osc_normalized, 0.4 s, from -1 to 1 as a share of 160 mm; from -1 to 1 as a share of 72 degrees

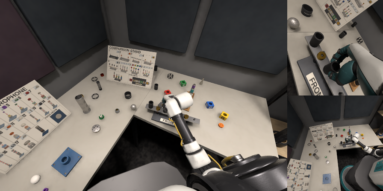R 455 -307 107, 2 0 -100, 100 -8 2, 23, tips 15 27 124, 24 65 125, 6 65 125, -10 43 56, -22 42 51. Base. Head -18 48. Camera 67 -29 736, 63 -20 -75, -31 -95 0

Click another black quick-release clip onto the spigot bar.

[-0.008, -0.002, -0.072, 0.000, 0.000, 0.000, 0.84, 0.000, 0.000, 0.000, 0.000, 0.000, 0.000, 0.000, 0.000, 0.000, 0.000, 0.000, 0.000, 0.000, 0.000, 0.000, 0.000, 0.000, 0.000, 0.000, 0.000]
